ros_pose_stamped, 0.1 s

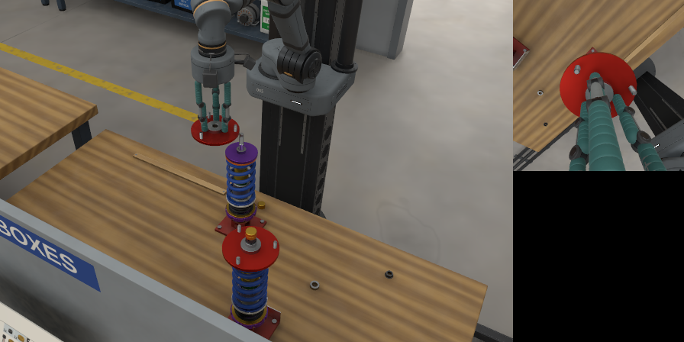R 523 50 399, 0 0 -100, -3 -100 0, 43. Base. Camera 1411 664 1159, -67 -37 -65, -50 87 2
pose: {position: {x: 0.5234, y: 0.0496, z: 0.3987}, orientation: {x: -1.000, y: 0.017, z: -0.001, w: 0.002}}
gripper: {position: 0.0427}
base: {forward: 0.0000, left: 0.0000, turn_left: 0.000}

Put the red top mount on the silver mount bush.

pose: {position: {x: 0.5032, y: 0.0705, z: 0.3959}, orientation: {x: -1.000, y: 0.016, z: -0.002, w: 0.003}}
gripper: {position: 0.0370}
